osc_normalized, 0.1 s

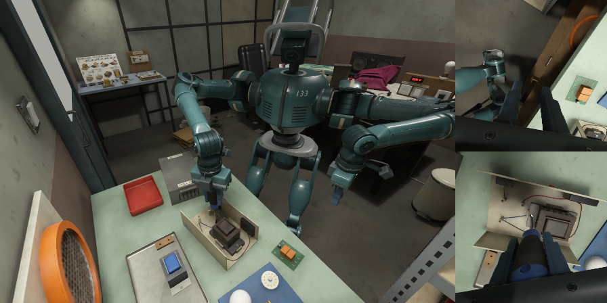R 537 -93 164, 0 1 -100, -12 99 1, 32. L 369 253 171, -1 0 -100, 97 -26 -1, 26. Base. Camera 925 177 662, -73 -40 -56, -46 89 -3

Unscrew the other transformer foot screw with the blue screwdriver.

[-0.001, -0.002, 0.000, -0.015, -0.006, 0.345, 1.00, 0.000, 0.000, 0.000, 0.000, 0.000, 0.000, 0.53, 0.000, 0.000, 0.000]
